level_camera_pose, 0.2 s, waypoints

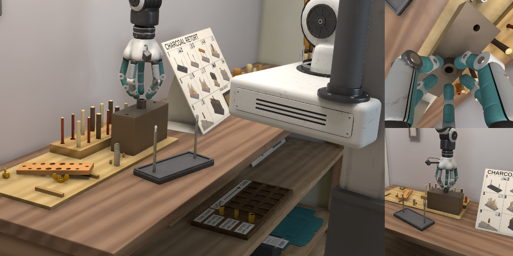R -114 420 1698, 0 100 0, -71 0 70, 38, tips 0 -27 147, 25 -8 146, 16 22 147, -16 22 147, -25 -8 146. Base. Camera 580, 2 29 96, 100 -6 0
R472605674500600500429500570038t500500500i500500500m500500500r500500500l500500500 B500500500

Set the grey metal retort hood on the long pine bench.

R471611675500600500429500570039 B499499500
